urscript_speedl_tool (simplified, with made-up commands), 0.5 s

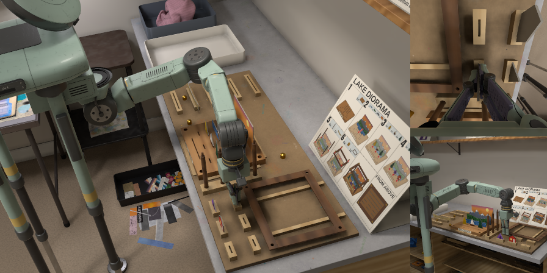R -1 1070 1016, 0 100 0, -96 0 -26, 2. Base. Camera 1126, -6 63 77, 100 9 0

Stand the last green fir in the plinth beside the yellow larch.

speedl(in_tool([0.000, 0.000, -0.023, 0.00, 0.00, 0.00]), a=5)
rq_move(255)
set_base([0.000, 0.000, 0.000])
